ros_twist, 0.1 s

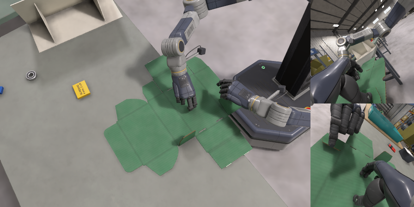R 603 -36 817, 1 0 -100, 26 96 0, 56, tips 14 11 124, 23 83 125, 6 82 125, -10 40 66, -21 39 60. L 478 39 854, 16 -58 -80, -21 77 -60, 41, tips 15 -9 124, 15 -85 126, 6 -44 74, -10 -40 66, -21 -39 59. Base. Camera 978 465 1989, -20 -42 -88, -83 56 -8

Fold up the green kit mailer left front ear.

right_twist: {linear: {x: 0.000, y: -0.003, z: -0.001}, angular: {x: 0.00, y: 0.00, z: 0.00}}
right_gripper: {position: 0.041}
right_thumb: {thumb_x: 0.000, thumb_y: 0.000, thumb_z: 0.000}
right_index: {index_x: 0.000, index_y: 0.000, index_z: 0.000}
right_middle: {middle_x: 0.000, middle_y: 0.000, middle_z: 0.000}
right_ring: {ring_x: 0.000, ring_y: 0.000, ring_z: 0.000}
right_little: {little_x: 0.000, little_y: 0.000, little_z: 0.000}
left_twist: {linear: {x: -0.001, y: -0.013, z: -0.019}, angular: {x: 0.00, y: 0.00, z: 0.00}}
left_gripper: {position: 0.040}
left_thumb: {thumb_x: 0.000, thumb_y: 0.000, thumb_z: 0.000}
left_index: {index_x: 0.000, index_y: 0.000, index_z: 0.000}
left_middle: {middle_x: 0.000, middle_y: 0.000, middle_z: 0.000}
left_ring: {ring_x: 0.000, ring_y: 0.000, ring_z: 0.000}
left_little: {little_x: 0.000, little_y: 0.000, little_z: 0.000}
cmd_vel: {linear: {x: 0.000, y: 0.000}, angular: {z: 0.00}}
